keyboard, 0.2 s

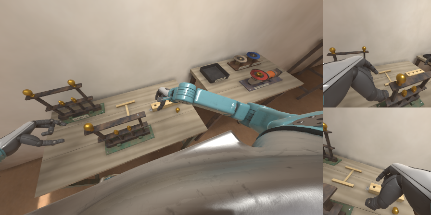R -22 483 341, -40 91 -10, -18 3 98, 39, tips 15 10 124, 15 84 126, 7 43 74. L -394 407 148, 67 70 24, 35 0 -94, 37, tips 15 -11 124, 15 -83 126, 6 -44 74. Base. Head -21 57. Camera 727, 0 84 54, 100 0 0

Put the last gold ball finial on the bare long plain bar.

R> d32 f30 w17 e2 L> x1
